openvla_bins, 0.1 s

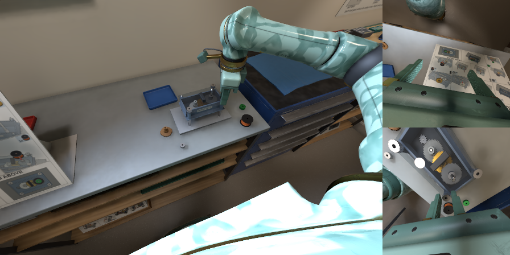R 113 -102 501, 0 57 82, 11 -81 57, 25. L -422 27 193, 1 57 82, -94 29 -19, 110. Base. Head -21 55. Camera 1280, 0 -57 -82

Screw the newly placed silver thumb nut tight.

128 128 128 128 125 124 57 128 128 128 128 128 128 255 128 128 128 128 128
